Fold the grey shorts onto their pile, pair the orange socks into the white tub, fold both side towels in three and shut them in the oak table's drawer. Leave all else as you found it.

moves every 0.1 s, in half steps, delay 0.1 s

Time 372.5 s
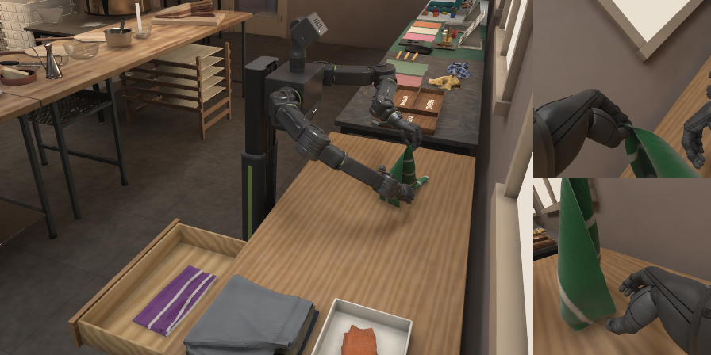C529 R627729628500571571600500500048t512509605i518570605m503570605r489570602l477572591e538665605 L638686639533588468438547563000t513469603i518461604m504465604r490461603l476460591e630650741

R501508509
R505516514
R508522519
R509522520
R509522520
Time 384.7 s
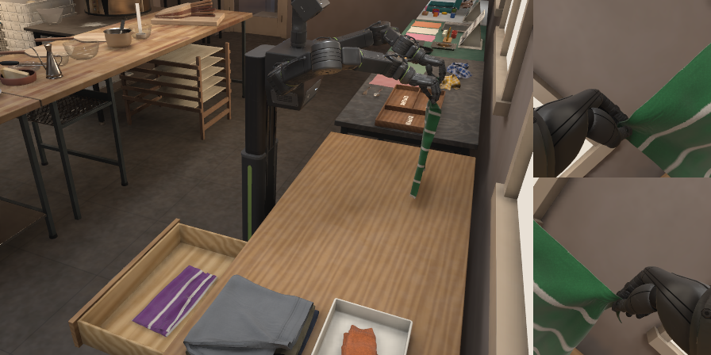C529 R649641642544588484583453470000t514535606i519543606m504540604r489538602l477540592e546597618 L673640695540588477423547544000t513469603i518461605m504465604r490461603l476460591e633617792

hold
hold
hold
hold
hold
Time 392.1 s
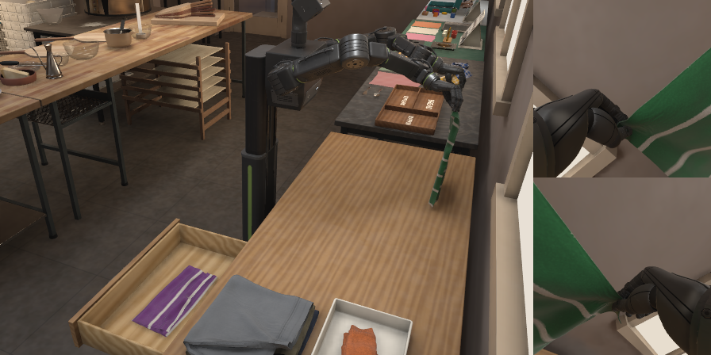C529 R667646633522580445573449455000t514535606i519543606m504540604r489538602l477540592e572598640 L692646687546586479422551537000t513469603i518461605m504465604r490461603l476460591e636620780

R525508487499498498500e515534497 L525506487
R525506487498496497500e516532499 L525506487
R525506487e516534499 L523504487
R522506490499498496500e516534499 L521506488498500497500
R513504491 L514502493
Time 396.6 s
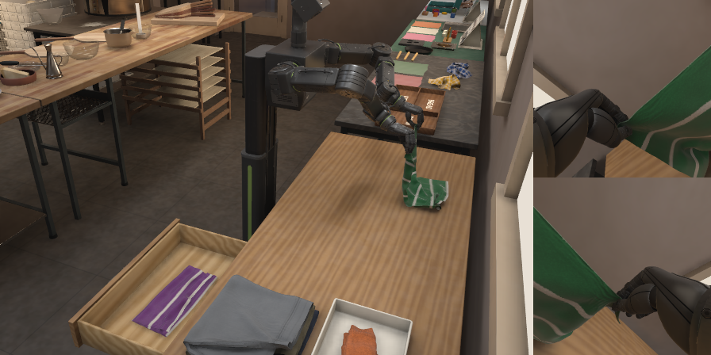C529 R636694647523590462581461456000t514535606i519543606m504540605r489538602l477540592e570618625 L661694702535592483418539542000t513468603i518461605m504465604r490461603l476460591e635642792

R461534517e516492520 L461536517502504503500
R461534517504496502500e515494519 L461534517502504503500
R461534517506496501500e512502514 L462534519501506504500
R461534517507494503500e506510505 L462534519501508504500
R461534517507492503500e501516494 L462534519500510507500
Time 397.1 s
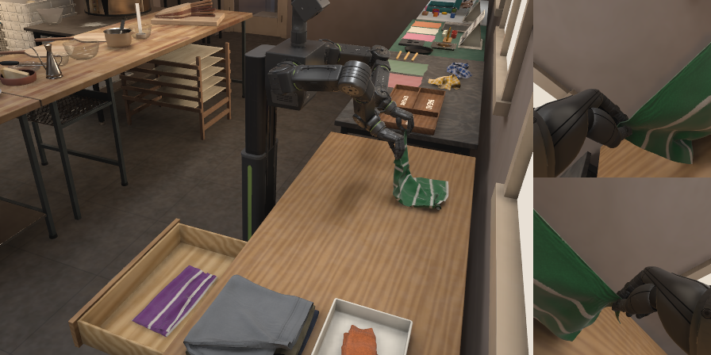C529 R628701651523591465582463457000t514535606i519543606m504540605r489538602l477540592e573617629 L653702705532593482419537545000t513468603i518461605m504465604r490461603l476460591e634646795

R460534516508492504500e499516491 L461532517500510507500
R460532516508492504500e499516491 L463532516500510507500
R461534514508492504500e499522496 L463534516500510507500
R460534516507492503500e501520494 L464532518500510507500
R463534516507492503500e501520494 L462534519500510507500
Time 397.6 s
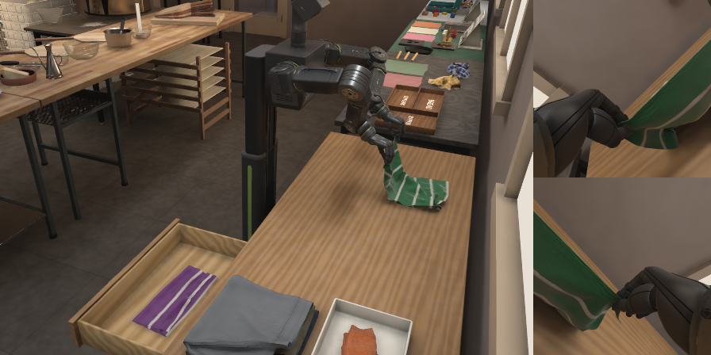C529 R620709654522593471586467460000t514535606i519543606m504540605r489538602l477540592e573621628 L645709709526594480421533551000t513468603i518461605m504465604r490461603l476460591e632649799

R461532517508492504500e501522497 L462532519500510507500
R461534514508492504500 L461534517500510507500
R461532514509492503500 L461532517500510507500e491510516
R461532514509490503500e485536479 L463532516500510507500e492508513
R461532514508490504500e480542475 L464532518500510507500e490510514
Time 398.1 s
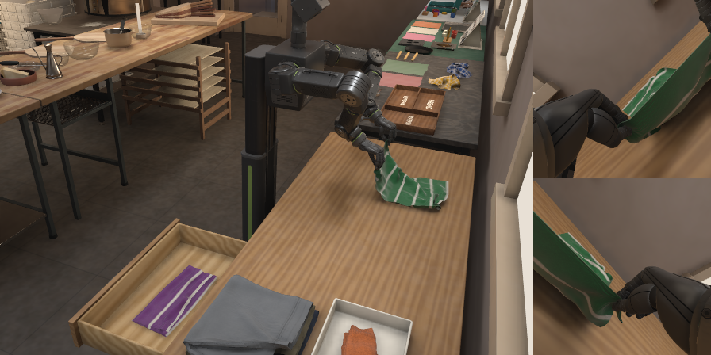C529 R612717658522595478589471464000t514535606i519543606m504540605r489538602l477540592e573626626 L637717713519596479423528557000t513468603i518461605m504464604r490461603l476460591e630652803

R461532514508490504500e477544474 L464532518500510507500e490512514
R471522508 L475522513
R483510504 L486510507499504503500
hold
hold
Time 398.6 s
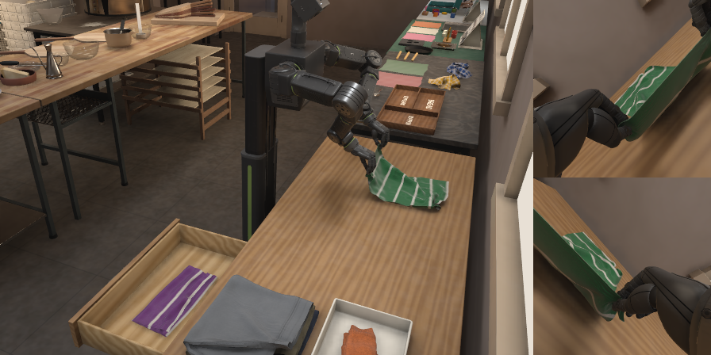C529 R605723661520597484591475468000t514535606i519543606m504540605r489538602l477540592e569633622 L631723716514596478425525562000t513468603i518460605m504464604r490461603l476460591e628654806

hold
hold
B496500500
B484500500
L496498501 B468500499
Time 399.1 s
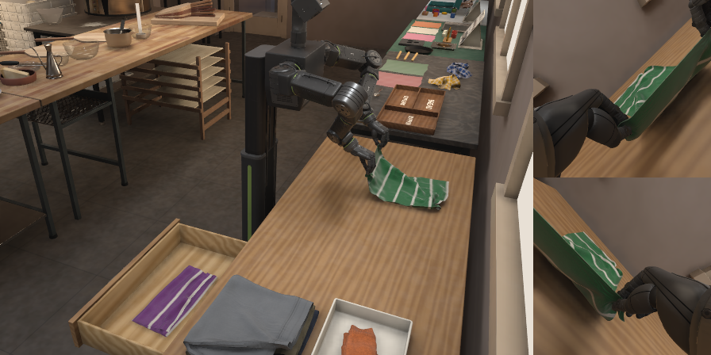C529 R605723661520597484591476468000t514535606i519543606m504540605r489538602l477540592e569633622 L630723716513597478425525562000t513468603i518460605m504464604r490461603l476460591e628654806

B455500499
B448500499
B447500499
B455500499
B469500499
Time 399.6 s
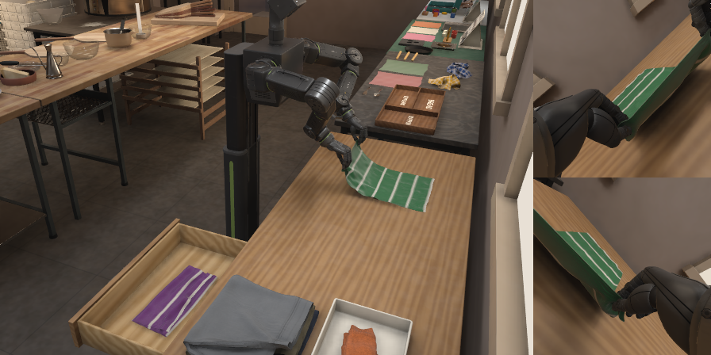C529 R581722672521596483591475467000t514535606i519543606m504540605r489538602l477540592e548633632 L606722727514596477426526562000t513468603i518460605m504464604r490461603l476460591e607654816

B486500499
hold
hold
hold
hold
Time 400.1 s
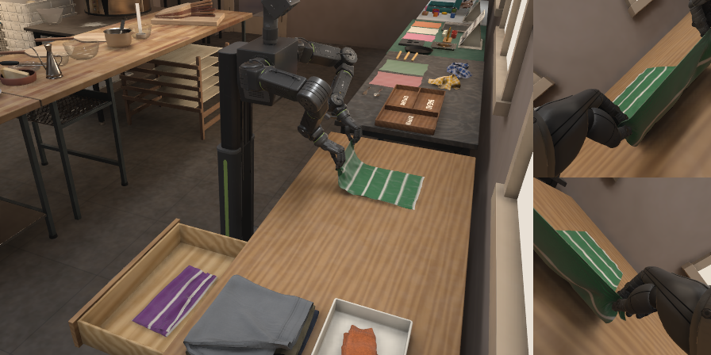C529 R578723673520597484591476467000t514535606i519543606m504540605r489538602l477540592e540633635 L603723728513597478426525562000t513468603i518460605m504464604r490461603l476460591e600654818

hold
R494498502
hold
hold
hold
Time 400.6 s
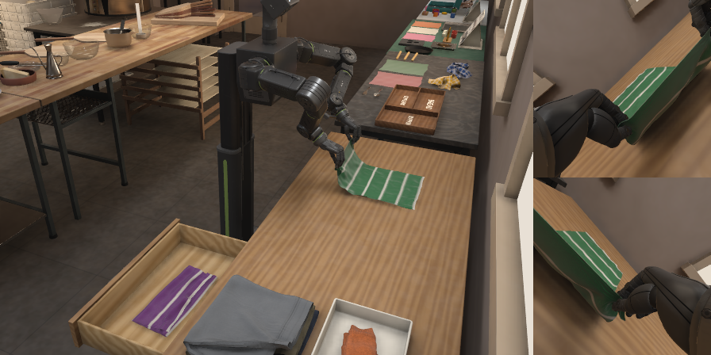C529 R577723674520597484591475467000t514535606i519543606m504540605r489538602l477540592e540633635 L602723728514596477426525562000t513468603i518460605m504464604r490461603l476460591e600654819

hold
hold
hold
hold
R491510504503496501500e490516490 L491510504501502502500
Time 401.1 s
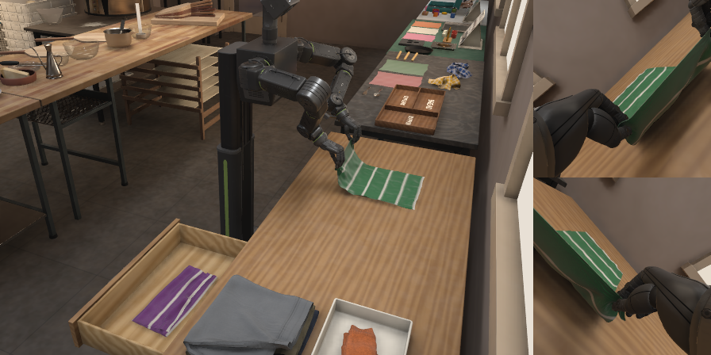C529 R577723674520597484591475467000t514535606i519543606m504540605r489538602l477540592e540633635 L602723728514596477426525562000t513468603i518460605m504464604r490461603l476460591e600654819

R480522509507492500500e479530480 L478522508499504503500e500504500
R471530510510488500500e470540474 L471530510499506503500e492518506
R468532510510486500500e465542473 L469532512498506504500e490520510
R469532512510486500500e463542474 L470532513499506506500
R470532513510486500500e456544472 L470532513499508506500
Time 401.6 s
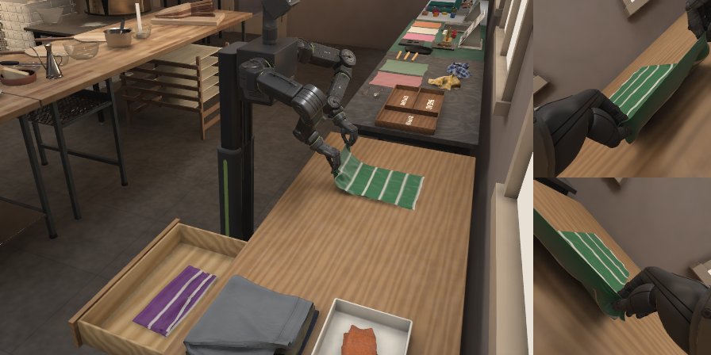C529 R572728676521597490593477472000t514535606i519543606m504541605r489538602l477540592e536639632 L598728730511597476427524564000t513468603i518460605m504464604r490461603l476460591e599657819

R472532512510486500500e451544471 L470532513501508504500
R471532510509486499500e447546473 L470532513501508504500
R471532510509486499500e447544476 L470532513499506503500
R469532512509486499500e448544480 L470532513498506504500
R471532510510488500500e446540481 L472532512498506504500
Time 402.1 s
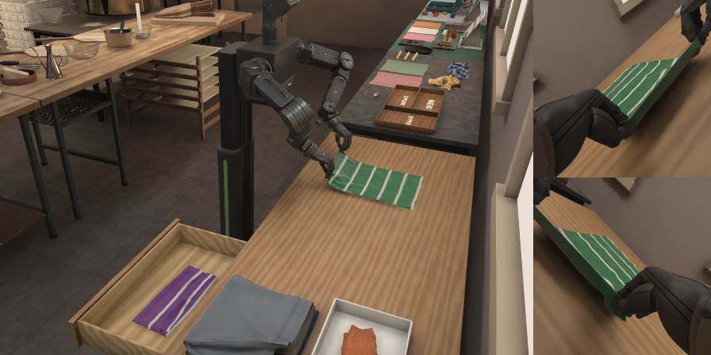C529 R567735679521598499596479481000t513536605i519543606m504541605r489538602l477540592e526649626 L592735733506597476430521568000t513468603i518460605m504464604r490461603l476460591e597660821

R474532508510488500500e445538484 L475532513498506504500
R476530507509488499500e447536486 L477530513
R477530509511488498500e446536489 L476530511498504504500
R477530509511488498500e448534492 L478530510497504502500
R478530508509488499500e449530494 L480528509497506502500
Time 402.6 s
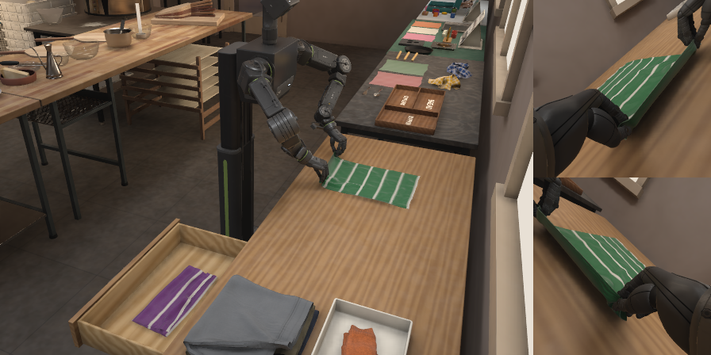C529 R561742681522597508597479488000t513536605i519543606m504541605r489538602l477540592e515658623 L587742735503597474432521570000t513468603i519460605m504464604r490461603l476460591e595664822

R483520504506492498500 L486518507
L492510506
hold
hold
hold
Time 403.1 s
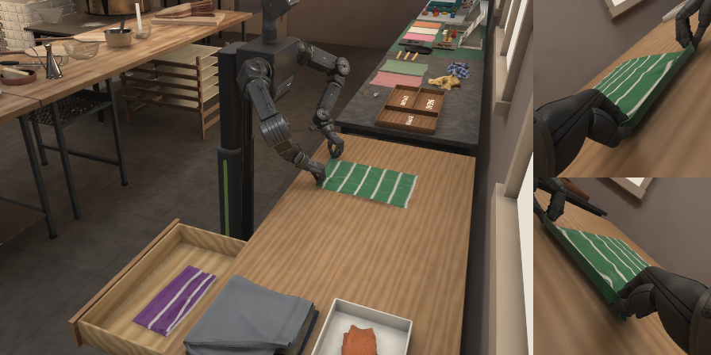C529 R559745682522597512597479492000t513536605i519543606m504541605r489538602l477540592e508662622 L584746736502596473433521572000t513468603i519460605m504464604r490461603l476460591e594666822

Rt504534481i496480490 Lt503476488i496518490
Rt502523489i498488495m500499498r500506501l498505501 Lt502484493i498510495m500499499r499495501l499495501
Rt500500497i499504499m500510500r499512501l498512501 Lt500502500i500493500m500488501r499487501l498487502
Rt499485499i498512499m500520501r499523502l500521500 Lt500514502i499482501m500477501r500480500l500478501
Rt499479499i498517499m500517500r500516500 Lt499517502i499481500m500478501r500486499
Rt500480500i498516499m500512500r501508499 Li499485500m500486500r501493499l502490499
Rt500491500i499508500m500504499r501504499l501505499 Lt500505501i499494500r500494499l501496499
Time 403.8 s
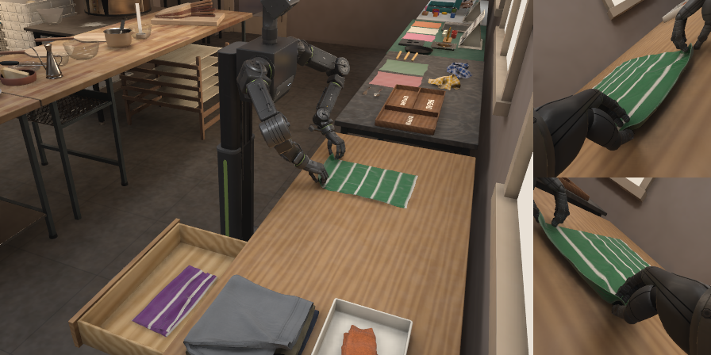C529 R559745682522597512597479492018t513526604i518554605m504558606r488557603l476559592e508662622 L584746736502596473433521572020t513477604i518445606m503444605r489444603l475441593e594666822

Ri499502500m500501500 Lt500501500m500499500
Rt500501500
Lr500499500
hold
hold
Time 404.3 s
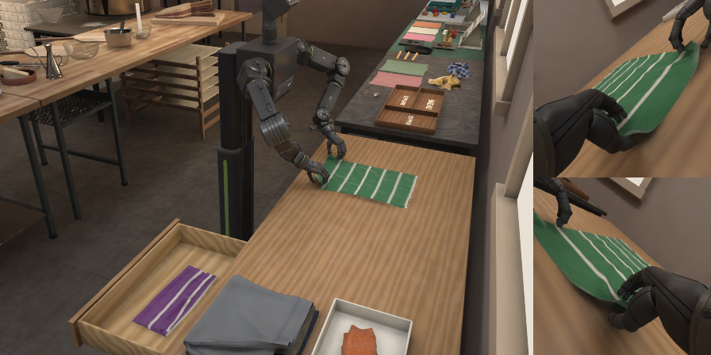C529 R559745682522597512597479492032t513517604i517561605m504562605r489561602l477564591e508662622 L584746736501596473433521572031t512482604i517439606m503439605r489438602l476437592e594666822

hold
hold
hold
hold
hold
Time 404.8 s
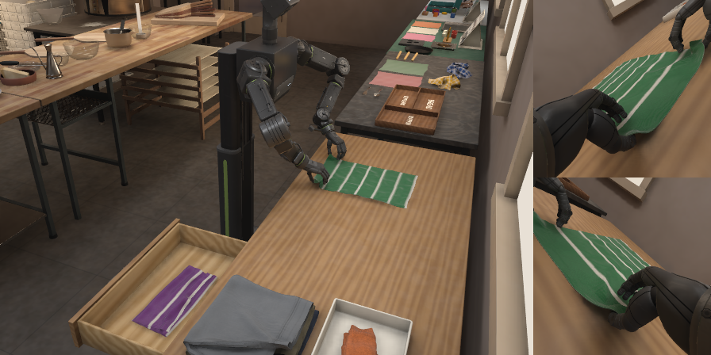C529 R559745682522597512597479492032t513517604i517561605m504561605r489561602l477564591e508662622 L584746736501596473433521572031t512482604i517439606m503439605r489438602l476437592e594666822

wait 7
R499500503
hold
hold
hold
R489494502 L492492506
R482488505e479502495 L484488511
R473484507e468504493 L477484516
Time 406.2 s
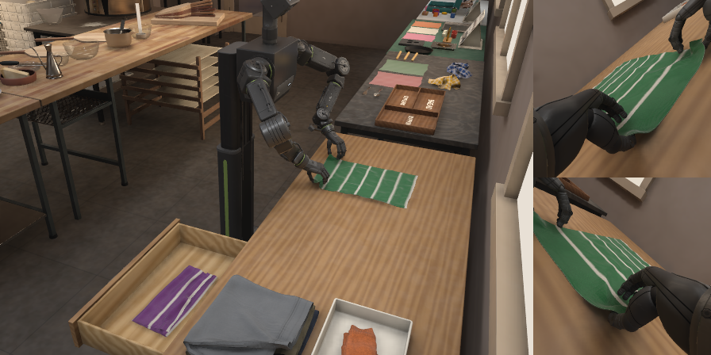C529 R559745682522597512597479492032t513518604i517561605m504561605r489561602l477564591e508662622 L584745737501596473433521572031t512482604i517439606m503439605r489438602l476437592e593666822

R473480507e465502492 L477482516500498500500
R482470502e463494489 L485470510
R496456498e459486487 L498456504
R504446492e458480485 L507446500
R506446491e459480487 L511446498
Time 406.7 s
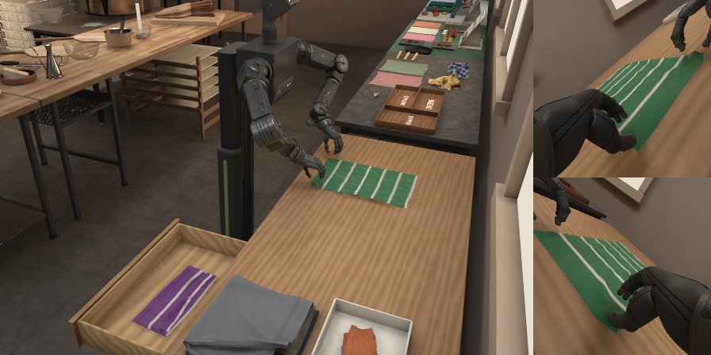C529 R555739683522597512597479492032t513518604i517561605m504561605r489561602l477564591e500661620 L581739739502596473433521571031t512482604i517439606m503439605r489438602l476437592e592664826

R504462495 L506462498
R502480499
hold
hold
hold
hold
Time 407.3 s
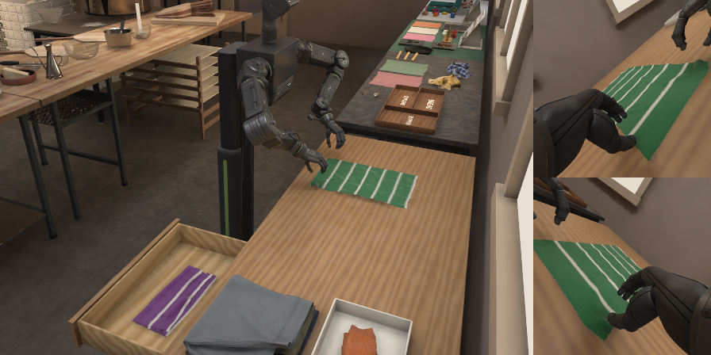C529 R556733682522597512597479492032t513518604i517561605m504561605r489561602l477564591e495659618 L583733739502596473433521571031t512482604i517439606m503439605r489438602l476437592e593660828

hold
R527496486497506502500 L526494485504494499500
R557492470495510506500 L556492469511488498500
R581488459491514508500 L579488456514484495500e540486441
R584488457490516507500 L584488452515482494500e542482434
R583488458490518507500 L582486453515480494500e538484432
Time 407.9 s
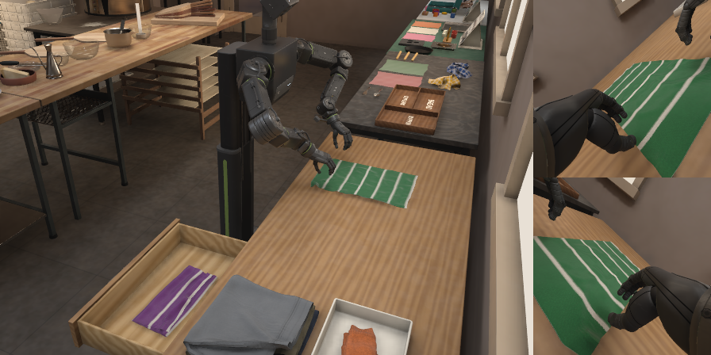C529 R566732676519598508597482486032t513518604i517561605m504561605r489561602l477564591e500657619 L592732733504598479428518568031t512482604i517439606m503439605r489438602l476437592e597659823

R584488459490516507500 L579486453514480495500e534486433
R584486459488516508500 L580486454514480495500e531484432
R585488458490516507500 L582488453514482495500e527484430
R589498456493516507500 L588498454512484499500e522486434
R593510455498514508500 L592510454509486503500e517492437
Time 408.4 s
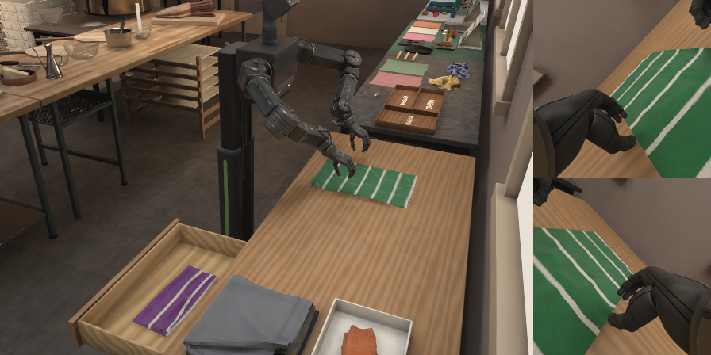C529 R584730667513599498596487475032t513518604i517561605m504561605r489561602l477564591e513653621 L611730723510599491420513558031t512482604i517439606m503439605r489438602l476437592e604655808

R596518456501512509500 L596518453506488505500e515494437
R598520455502510511500 L598520452506488508500e512496433
R598522455502510511500 L599520454506488508500e509498428
R593518458502510511500 L591520456506488508500e504504429
R564512470502508506500 L564512470e503502447
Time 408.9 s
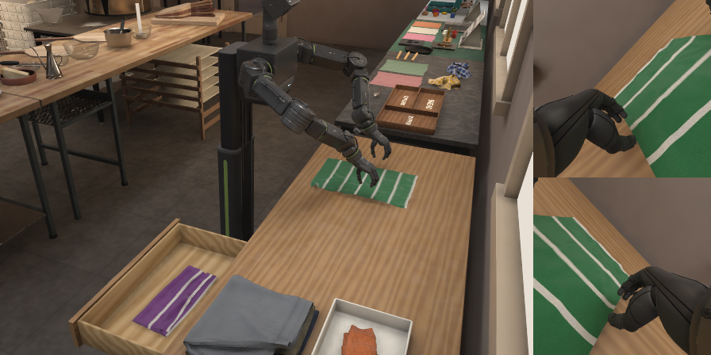C529 R606734656505600499594495467032t513518604i517561605m504561605r489561602l477564591e527651627 L632734713504600498414505551031t512482604i517439606m503439605r489438602l476437592e607654794

hold
R505500497
hold
hold
hold
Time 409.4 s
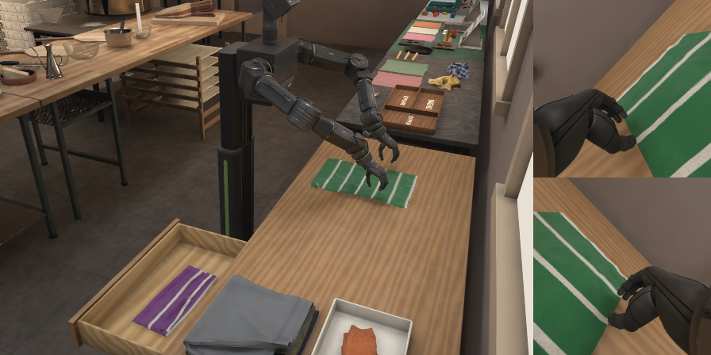C529 R612735654503600499593497464032t513518604i517561605m504561605r489561602l477564591e533651631 L638735710503600499413503549031t512482604i517439606m503439605r489438602l476437592e608654788

L500500500
R498502501
hold
hold
hold
R496512501501504502500 L498512501501498502500
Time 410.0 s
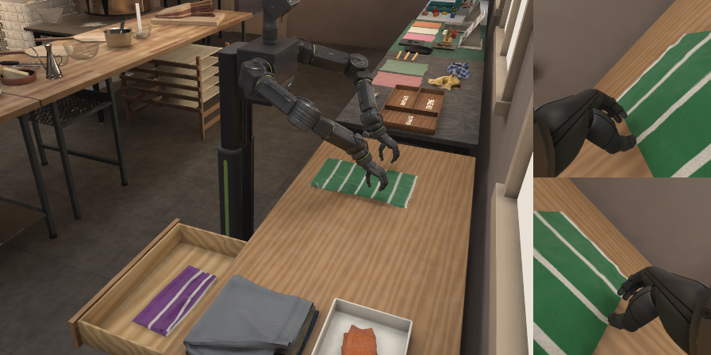C529 R612736654503600499593497464032t513518604i517561605m504561605r489561602l477564591e533651631 L638735710503600499413503549031t512482604i517439606m503439605r489438602l476437592e608654788

R494524502499506503500 L498526501501498504500
R492534503501508504500 L497536502501498504500
R492532503501508504500 L497536502501498504500
R492522503 L496524501502498503500
hold
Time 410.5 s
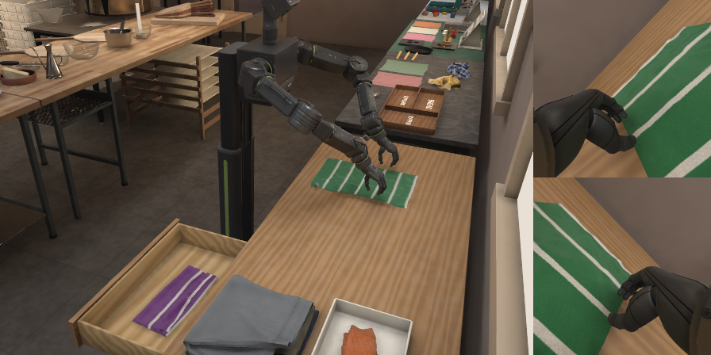C529 R611741654501600500592499461032t513518604i517561605m504561605r489561602l477564591e534655632 L638741710501600499412501548031t512482604i517439606m503439605r489438602l476437592e607657786

hold
hold
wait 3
R498496501
hold
hold
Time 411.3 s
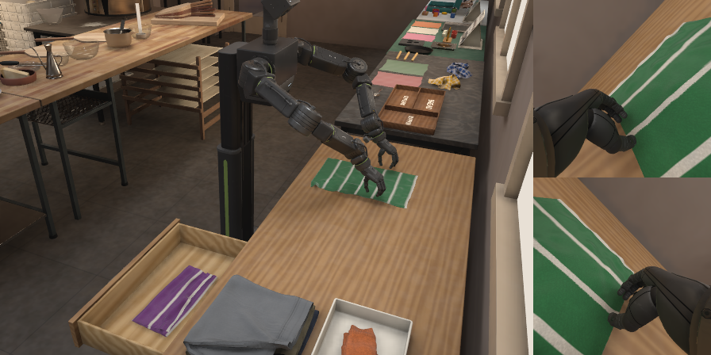C529 R611742654500600500592500460032t513518604i517561605m504561605r489561602l477564591e534655633 L638742710500600500412500547031t512482604i517439606m503439605r489438602l476437592e607658785

hold
R497506502 L498506501
R497514502500502500500e508506509 L498512501
R497520502 L498518501499500498500
R498518501 L498516501
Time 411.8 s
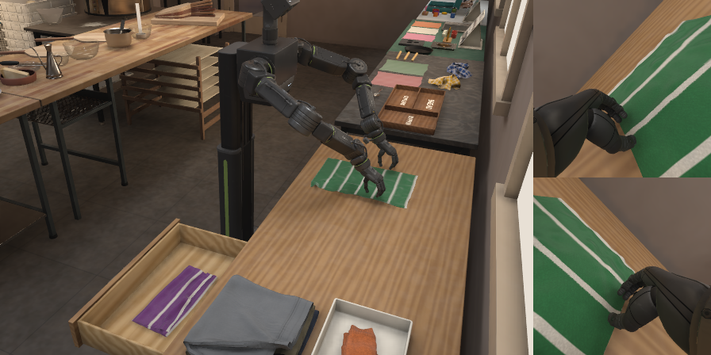C529 R610743654500600500591500459032t513518604i517561605m504561605r489561602l477564591e534656633 L638743710500600500412500547031t512482604i517439606m503439605r489438602l476437592e606658785

R498512501 L498512501
hold
R498500501
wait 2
R498502501 L498502501
R500510500 L497510502
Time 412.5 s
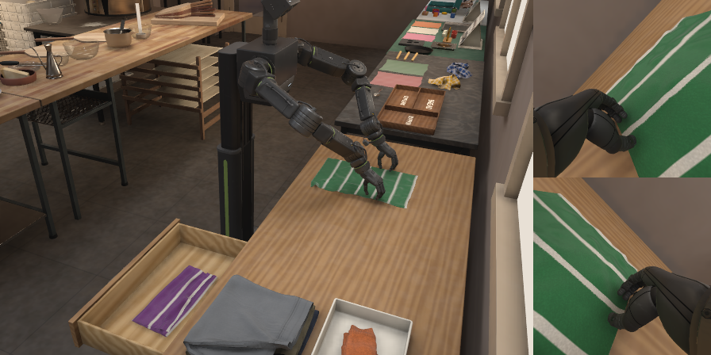C529 R610746654500600500591500459032t513518604i517561605m504561605r489561602l477564591e535657634 L638746710500600500412500547031t512482604i517439606m503439605r489438602l476437592e606660784

R499514498500498500500 L497512502
R499512498 L498510501500498500500
R498508501 L498506501
R498504501 L498506501
R497504502t500503500i500499500r500496500l500495500
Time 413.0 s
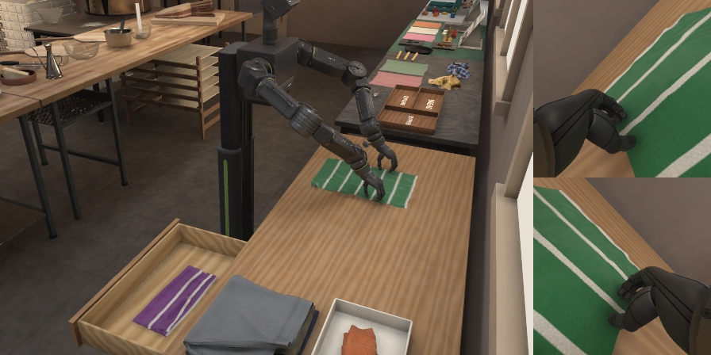C529 R611748654500600500592500460031t513518604i517561605m504561605r489561602l477564591e535659635 L638747710500600500411500546030t512482604i517439606m503439605r489438602l476437592e605662784

Rt501507499i500497500m500498500r500495500 L498506501
R498504501t501510498i500495499
Rt501508499m500497500l500498500 Li501500500
Rt500503500r500498500l500498500 Lt501500501i501499500
Rt499499501i500500501l500498500
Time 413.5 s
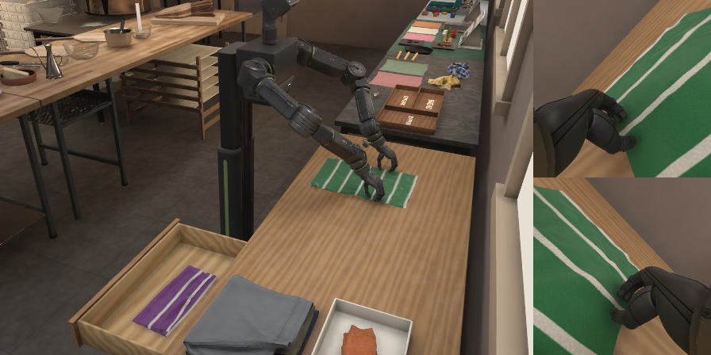C529 R611748654500600500592500460020t514526603i517557604m504559604r489556602l477559591e535659635 L638748710501600499411501546030t512482604i517439605m503439605r489438602l476437592e605662783

Rt499497501r500498500l500497500 Lm500499501
Rm500499501r500498500
Rr500498500l500498500
Rt500498500r500498500l500498500
Rm500499500
Rt500505499i500497499m500497500 Lt501494500i500505500m500505500r500505500l500505500
Rt502516495i500491498m500494499 L498504501
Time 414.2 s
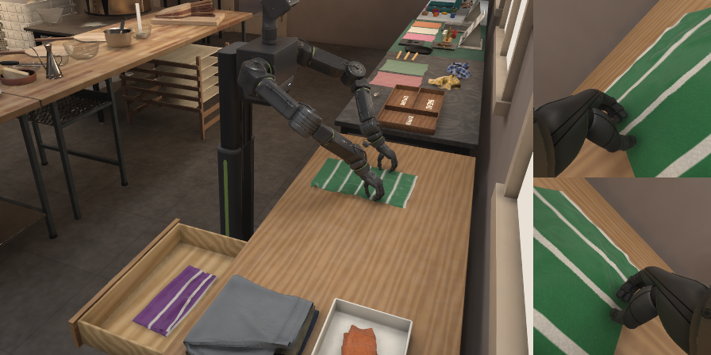C529 R611748654500600500592500460021t513524603i517557605m504558605r489553602l477554591e535659635 L638747710500600500411500546030t512482605i518439605m503439605r489438602l476437592e605662783

Rt503526490i500486496m500492498 Lt501493500i500506500m500505500r500505500l501505500
Rt503524489i500486496m500492498r500499500l500499500 Lt501493499i500506500m500505500r500505500l501506500
Rt502516492i500490496m500494498r500497500l500497500 Lt500493499i500506500m500505500r500504500l500506500
Rt502516492i500489496m500495499 Lt500494500i500506500m500505500r500505500l500505500
R498502501i499488496m500494499r500497500l500497500 L497502502t500495500i500506500m500505500r500505500l500506500
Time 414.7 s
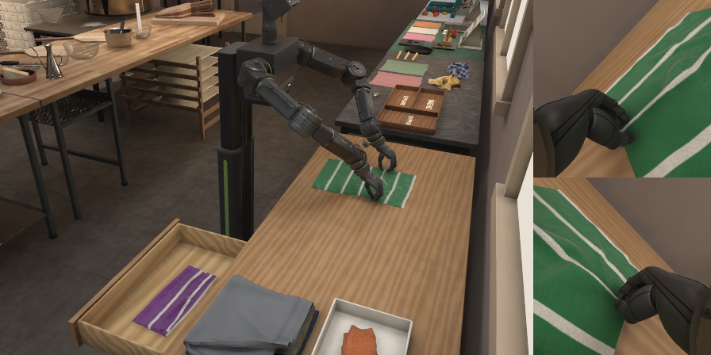C529 R611748654500600500592500460000t514539600i517549603m503550603r489551602l477553591e535659635 L638747710500600500411500546016t512476605i518447606m503447605r489446602l477446592e605662783

Rt502517491r500497500l500498500 Lt500495500i500506500m500505500r500505500l500506500
Ri499486495m500493498r500497500l500497500 L499504503t500494500i500507500m500505500r500505500l500506500
R497504499t502518491i500485495m501493498 Lt500494500i500507499m500505500r500505500l500506500
Rr500498500 Lt500494500i500508498m500505500r500505500l500506500
Rt503519490i500485494m501492497l500499500 Lt500493500m500505500r500505500l500506500
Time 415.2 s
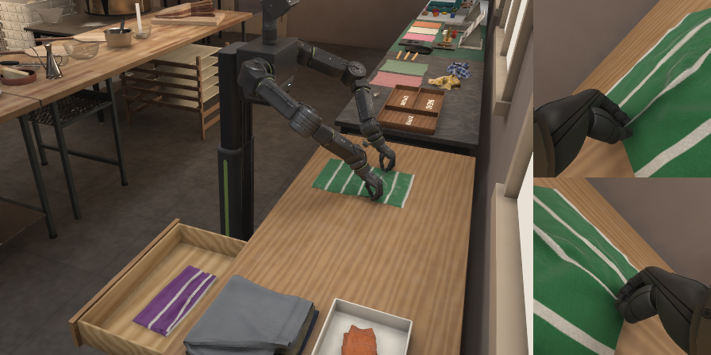C529 R611748654500600500592500460000t514539600i516549604m503549604r489547602l477548591e535659635 L638747710500600499411500546001t512469605i518456606m503455605r489454602l476454592e605662783

Rt502520489i500484493r500498500l500498500 Lt500496499i499506498m500506499r500505500
R500504500 Lt501489497m500503498r500505500
Lt502475491i497514494m501508496
Lt504463484i497519491m501511495
Lt505460480i495521489m501513494
